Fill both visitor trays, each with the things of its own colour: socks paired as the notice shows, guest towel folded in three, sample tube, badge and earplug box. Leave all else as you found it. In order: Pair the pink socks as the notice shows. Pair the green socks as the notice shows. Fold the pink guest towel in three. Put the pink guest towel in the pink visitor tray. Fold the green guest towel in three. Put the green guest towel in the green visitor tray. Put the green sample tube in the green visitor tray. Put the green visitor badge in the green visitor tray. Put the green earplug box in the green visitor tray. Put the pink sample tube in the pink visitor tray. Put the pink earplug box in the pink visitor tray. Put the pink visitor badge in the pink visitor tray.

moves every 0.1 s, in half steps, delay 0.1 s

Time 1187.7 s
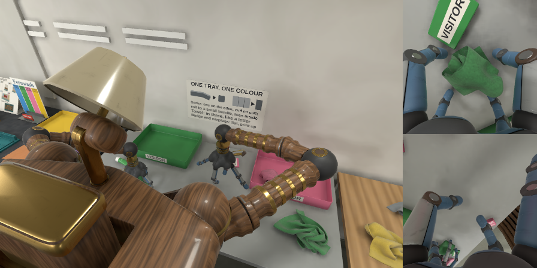C536 R522726463500600500442500419052t500464679i644500660m500536679r356500659e594635389 L403771488500600500406500535134t500577679i576500679m500424679r424500679e309662463

hold
Lt500497500i498500500m500502500r503500500
Lt500492500i492500500m500508500r508500500
Lt500488500i489500500m500511500r512500500
Lt500489500i488500500m500512500r512500500
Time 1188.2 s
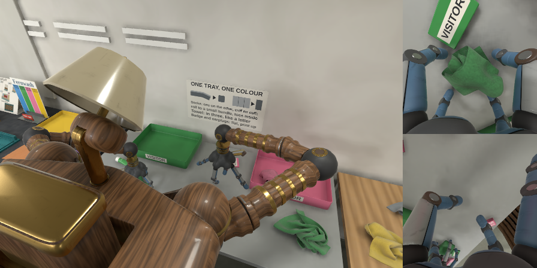C536 R522726463500600500442500419052t500464679i644500660m500536679r356500659e594635389 L403771488500600500406500535129t500574679i575500679m500425679r426500679e309662463

Lt500488500i488500500m500512500r512500500
Lt500488500i488500500m500512500r512500500
Lt500488500i488500500m500513500r512500500
Lt500487500i487500500m500513500r512500500
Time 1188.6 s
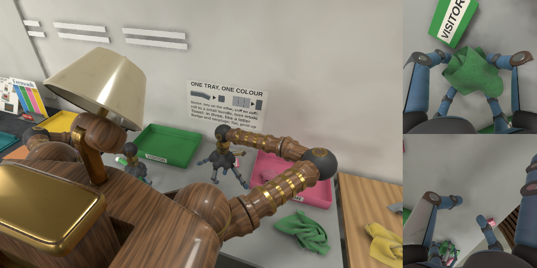C536 R522726463500600500442500419052t500464679i644500660m500536679r356500659e594635389 L403771488500600500406500535100t500559679i560500679m500440679r440500679e309662463

Lt500487500i487500500m500513500r512500500
Lt500487500i487500500m500513500r512500500
Lt500488500i487500500m500513500r512500500
Lt500494500i494500500m500507500r506500500
